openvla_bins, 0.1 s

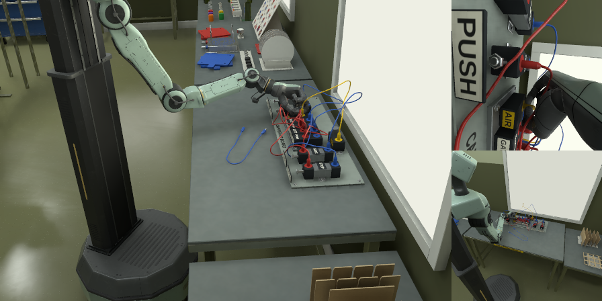R 319 -153 1893, 47 81 -34, 87 -36 34, 0, tips 18 46 128, 24 69 133, 8 54 76, -13 52 67. Base. Camera 906, -4 -86 -51

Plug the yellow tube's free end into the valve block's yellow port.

128 128 128 128 128 128 1 127 119 134 126 138 134 128 127 132 128 127 131 128 128 128
